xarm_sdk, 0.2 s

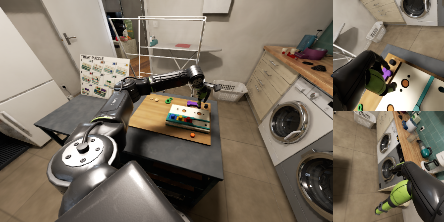R 386 -305 345, 0 0 -100, 100 0 0, 96, tips 15 -12 123, 21 106 124, 4 106 125, -13 107 122, -28 104 102. L 593 277 105, -1 0 -100, -100 3 1, 23, tips 15 -20 124, 16 -74 125, 6 -43 74, -10 -40 64, -21 -39 59. Base. Head 45 42. Camera 81 59 506, 53 53 -67, 71 -71 0
right.set_servo_cartesian([385.7, -305.1, 344.8, -179.9, 0.0, 90.0])
right.set_gripper_position(850)
right.move_thumb(14.9, -12.0, 123.1)
right.move_index(21.1, 105.6, 124.2)
right.move_middle(3.9, 106.3, 125.3)
right.move_ring(-12.6, 106.7, 121.6)
right.move_little(-28.2, 104.4, 102.2)
left.set_servo_cartesian([592.9, 276.8, 105.0, 179.6, -0.1, -91.9])
left.set_gripper_position(205)
left.move_thumb(15.3, -20.4, 124.1)
left.move_index(15.6, -73.6, 125.2)
left.move_middle(6.1, -43.4, 73.6)
left.move_ring(-10.3, -40.1, 63.9)
left.move_little(-21.3, -39.1, 59.1)
base.move(0.0, 0.0, 0.0)
head.move(45.0, 42.0)

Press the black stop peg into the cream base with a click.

right.set_servo_cartesian([385.7, -305.2, 344.7, -179.9, 0.0, 90.0])
left.set_servo_cartesian([638.9, 276.6, 100.6, 180.2, -0.1, -98.3])
left.set_gripper_position(206)
left.move_thumb(15.4, -20.5, 124.2)
left.move_index(15.6, -73.4, 125.2)
left.move_middle(6.0, -43.5, 74.1)
left.move_ring(-10.3, -40.1, 65.4)
left.move_little(-20.8, -39.5, 59.1)
head.move(44.9, 42.0)
